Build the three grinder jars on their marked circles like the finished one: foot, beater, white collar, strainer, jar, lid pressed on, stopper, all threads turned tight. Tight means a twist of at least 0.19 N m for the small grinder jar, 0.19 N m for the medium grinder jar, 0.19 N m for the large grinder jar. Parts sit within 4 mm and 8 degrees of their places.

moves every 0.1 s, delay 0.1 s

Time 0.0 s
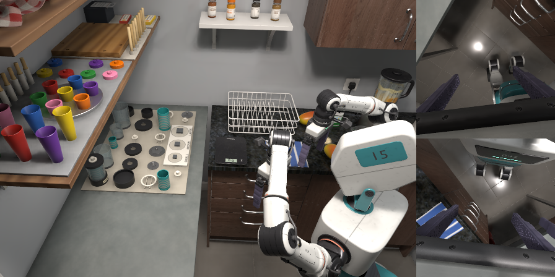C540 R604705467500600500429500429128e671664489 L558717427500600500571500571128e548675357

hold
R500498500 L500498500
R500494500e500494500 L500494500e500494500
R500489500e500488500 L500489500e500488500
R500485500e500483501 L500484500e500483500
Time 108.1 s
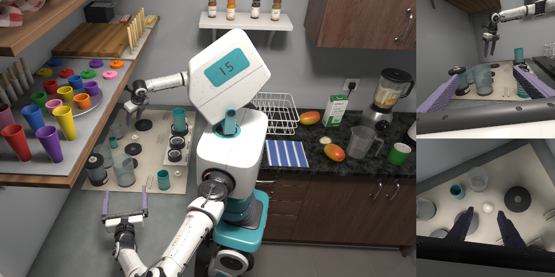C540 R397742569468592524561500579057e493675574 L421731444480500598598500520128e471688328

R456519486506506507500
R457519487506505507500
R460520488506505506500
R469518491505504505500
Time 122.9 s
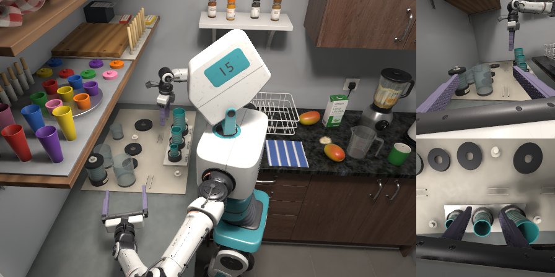C540 R441733565488599502520500598077e521678588 L421731444480500598598500520128e471688328

R447507513503503510500e475500492
R447509512503504510500
R447511513503504511500
R447513513503503511500
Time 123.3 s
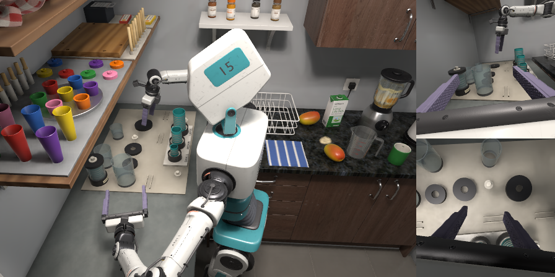C540 R418736570474596507525500597086e509678584 L421731444480500598598500520128e471688328

R447513513503503510500
R448513513503503510500
R448514513503503510500
R449515513504503510500
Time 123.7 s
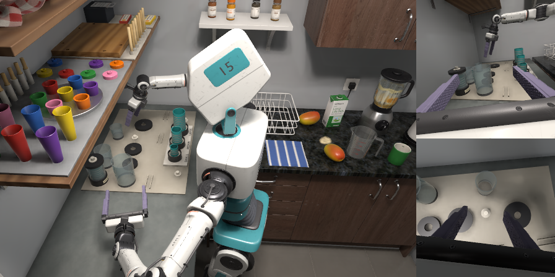C540 R394742575461592512530500595086e497682578 L421731444480500598598500520128e471688328

R450515512504503510500
R453515512504503510500
R463515510503503508500
R474513507502502506500
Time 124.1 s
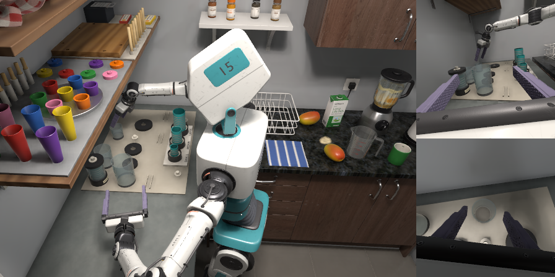C540 R373749580451585518534500594086e483687566 L421731444480500598598500520128e471688328

R486508504
hold
R499500500501500501500
R500500500
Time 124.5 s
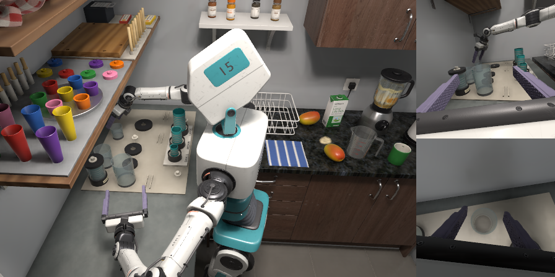C540 R368751581447583519535501594086e478690560 L421731444480500598598500520128e471688328

hold
R500502500
R499510500500499500500
R499519500500498499500
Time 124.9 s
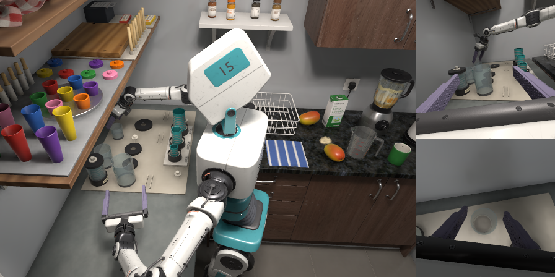C540 R368752581447583520535500594086e479690561 L421731444480500598598500520128e471688328

R499522500
R499521500
R500516500
R500510501500500500478
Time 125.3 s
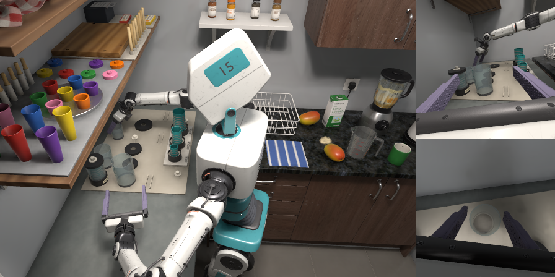C540 R368761581448583519534500594086e477695558 L421731444480500598598500520128e471688328

R500505501500501500500
R500502500500502500500
R500500499500502500500
hold
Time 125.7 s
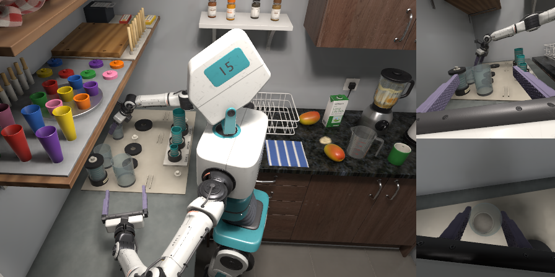C540 R368763582448583520535500594069e477696557 L421731444480500598598500520128e471688328

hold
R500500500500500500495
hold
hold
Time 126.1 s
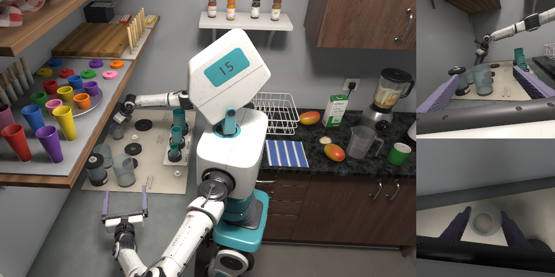C540 R368763581448583520536500593069e476696557 L421731444480500598598500520128e471688328

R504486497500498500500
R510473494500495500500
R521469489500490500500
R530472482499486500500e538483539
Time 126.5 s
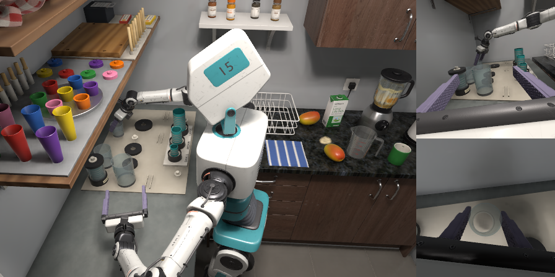C540 R371756579447583518531499595070e480693562 L421731444480500598598500520128e471688328

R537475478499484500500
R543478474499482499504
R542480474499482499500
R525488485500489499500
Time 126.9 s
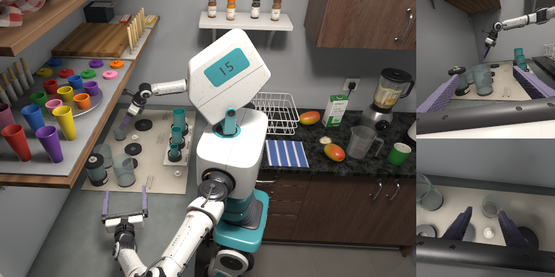C540 R388745569444582504506500600064e498687579 L421731444480500598598500520128e471688328

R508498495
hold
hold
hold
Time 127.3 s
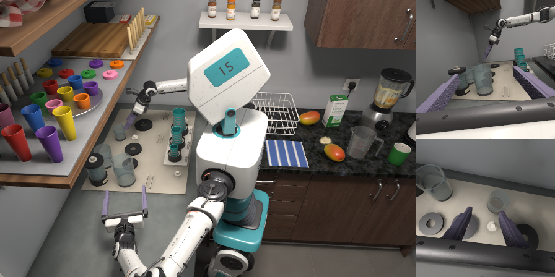C540 R392743567444583501500499600064e504686582 L421731444480500598598500520128e471688328

R492502504500500500522
R481504509
R473506513
R468507516
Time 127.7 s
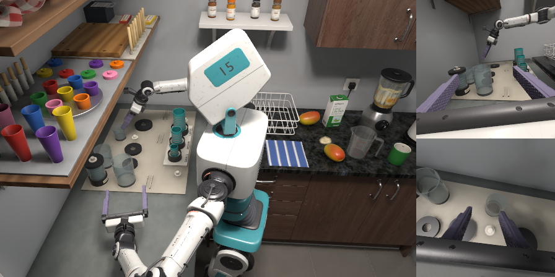C540 R387744570444583500500499600076e500687580 L421731444480500598598500520128e471688328

R468509517
R471511515
R479512511500500501500
R486512507
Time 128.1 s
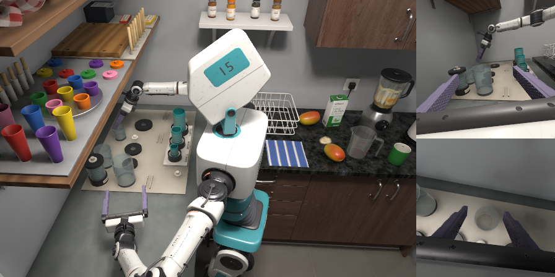C540 R374749576445583500499500600086e487690570 L421731444480500598598500520128e471688328

R493508504
hold
hold
hold
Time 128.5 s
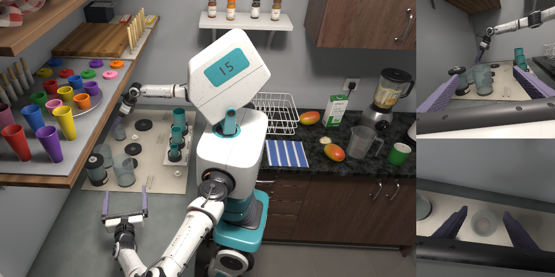C540 R371751577444583500500500600086e483692566 L421731444480500598598500520128e471688328

hold
R500508501500499500500
R500516501500498499500
R499522501
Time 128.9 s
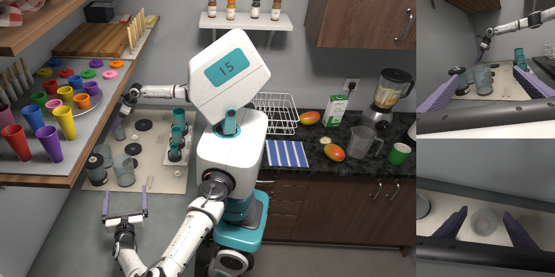C540 R371754578444583499499500600086e483692566 L421731444480500598598500520128e471688328

R499523500
R500521499
R500518500
R500513500
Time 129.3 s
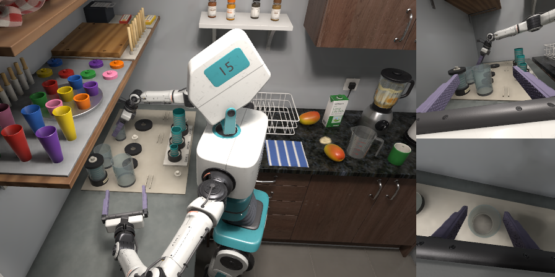C540 R371763578445583499498500600086e481697563 L421731444480500598598500520128e471688328

R500510500500500500478
R500505501500501500500
R500502500500502500500
R500500500
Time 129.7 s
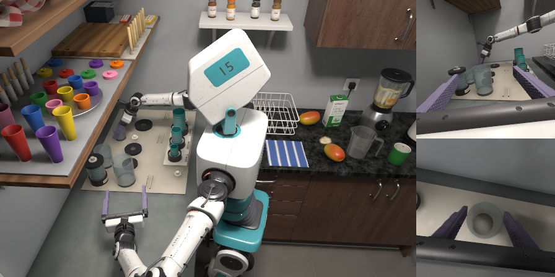C540 R371767578444583499499500600086e481699561 L421731444480500598598500520128e471688328

hold
hold
hold
R500499500500500500494
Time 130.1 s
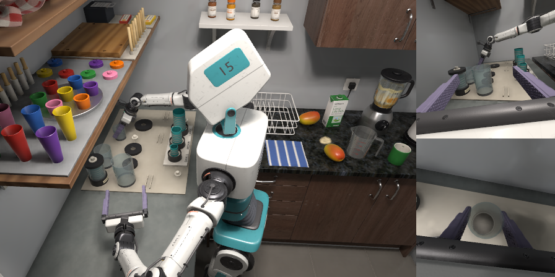C540 R371767578445583500500500600069e481699562 L421731444480500598598500520128e471688328

hold
R500500500
hold
hold
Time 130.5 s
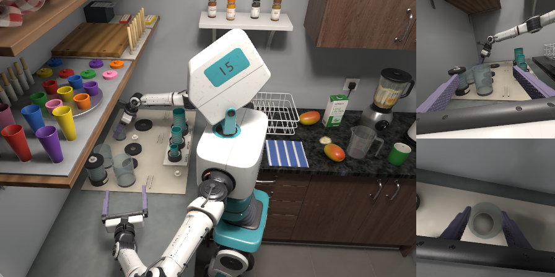C540 R371767578445583500500500600069e481699562 L421731444480500598598500520128e471688328

hold
hold
R501500500
hold
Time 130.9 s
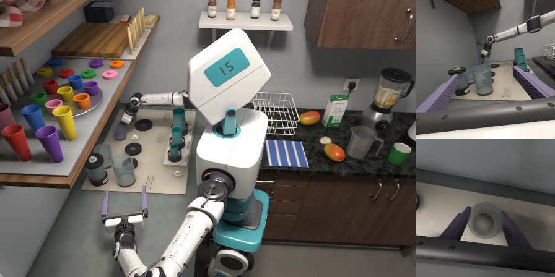C540 R371767578445583500500500600069e481699562 L421731444480500598598500520128e471688328

R501500500
hold
hold
R504486497500498500500
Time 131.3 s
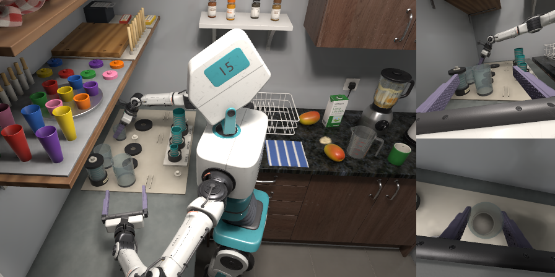C540 R371767578445583500500500600069e481699562 L421731444480500598598500520128e471688328

R509472493500495500500
R522467487500489500500
R535470479500484500500
R542472475499482500500
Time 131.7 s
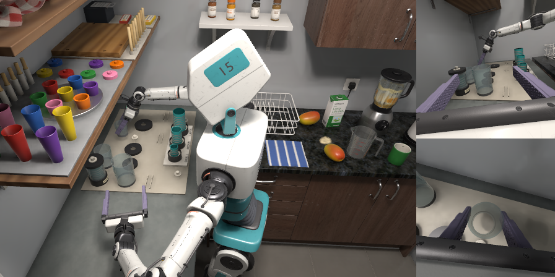C540 R378756573445583494488499599069e488695570 L421731444480500598598500520128e471688328

R544475473499481499500
R545478473499480499500
R545481473499480499500
R546482473499480499500
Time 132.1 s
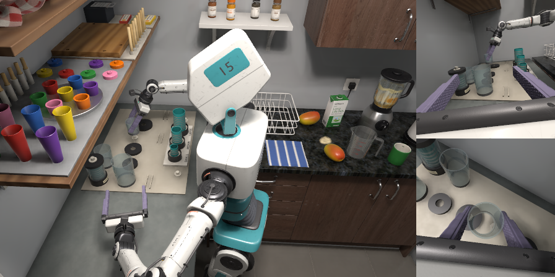C540 R398745562449583479461499592069e506691583 L421731444480500598598500520128e471688328

R546483472500480499500e529491511
R546483472499480500500
R546484473499480499500
R547487473499481499500
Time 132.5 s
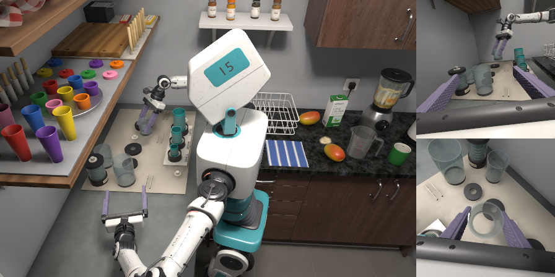C540 R419737551457583465435499576069e520688588 L421731444480500598598500520128e471688328

R547488473500481499500
R547490473500480499500
R547493474499480499500
R546500474499481499500
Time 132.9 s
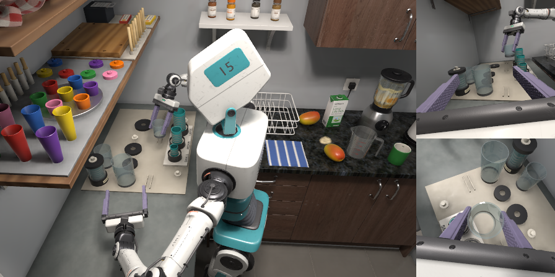C540 R440732539469584454416499555069e530687590 L421731444480500598598500520128e471688328

R543509476499482500500
R531523483499485500500
R518534490500490499500
R508536496500495499500
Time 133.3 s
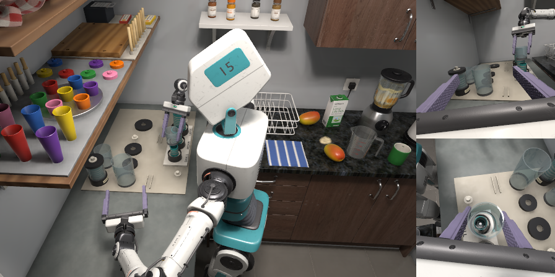C540 R456739531481583448406500533069e539688591 L421731444480500598598500520128e471688328

R502530499
R500519500
R499510500
hold
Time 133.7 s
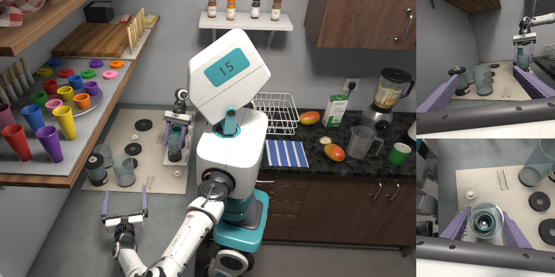C540 R457751530483583447405500531069e539690591 L421731444480500598598500520128e471688328

R500501501
hold
hold
R499505500
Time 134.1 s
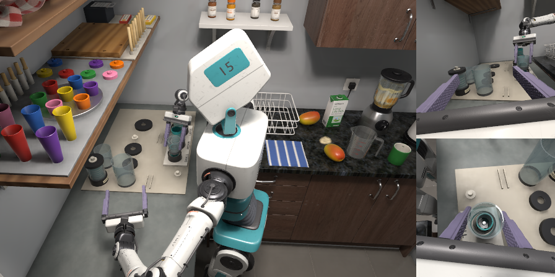C540 R457751530483583447405500531069e539691591 L421731444480500598598500520128e471688328

R499510500e498500500
R500510500e498498500
R500506500
R500503500
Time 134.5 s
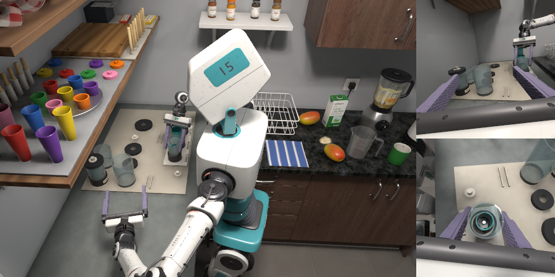C540 R457755530483583447405500531069e538690591 L421731444480500598598500520128e471688328

hold
hold
R500501500500500500510
hold
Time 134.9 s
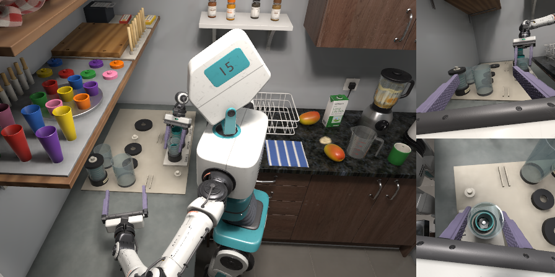C540 R457755530483584448405500531069e538690591 L421731444480500598598500520128e471688328

hold
hold
hold
hold
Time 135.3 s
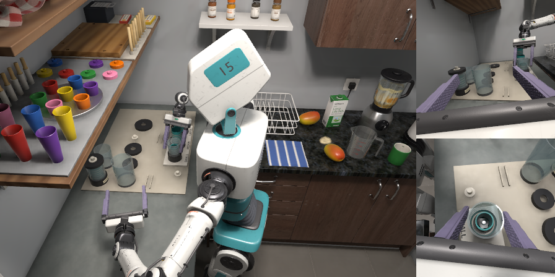C540 R457755530483584448405500531079e538691591 L421731444480500598598500520128e471688328

R500500500504500499500
R501499503511500496500
R502497504516500494500
R502497505518500494500
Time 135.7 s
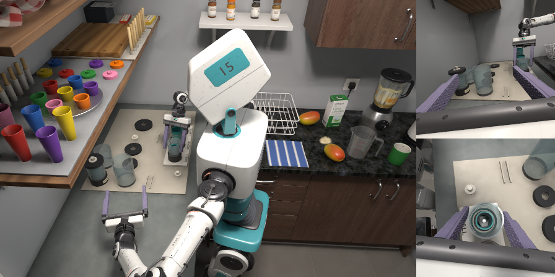C540 R457755531486589457405500531079e536690591 L421731444480500598598500520128e471688328

R502497506518500494500
R502497506518500494500
R501496506518500494500
R501496506518500494500
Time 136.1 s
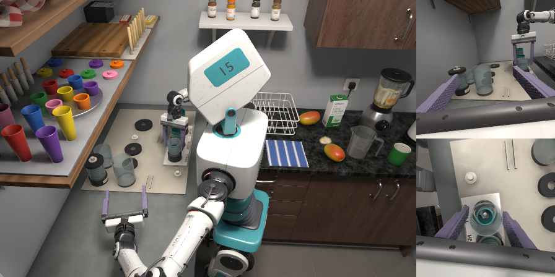C540 R458754533495599484405500531079e524689589 L421731444480500598598500520128e471688328

R502497504514488496500
R501498502507467499500
R501500500502453500500
R501500500500449500500e500497500
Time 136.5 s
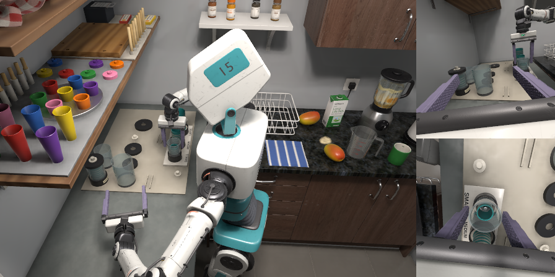C540 R458752535499600500400499498079e513687586 L421731444480500598598500520128e471688328

R500500500500449500500
R500500500500449500500
R500500500500449499500
R500500500500449499500
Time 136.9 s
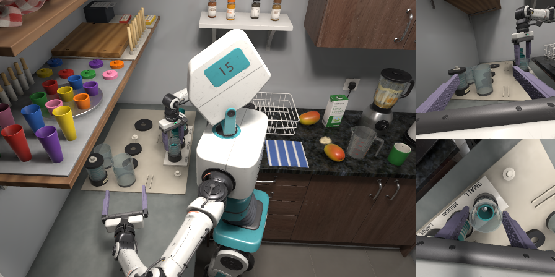C540 R458752535500600500431500428079e514687586 L421731444480500598598500520128e471688328

R500500499500448500500e501498501
R500500500500448500500
R500500500500449500500
R500500500500449500500
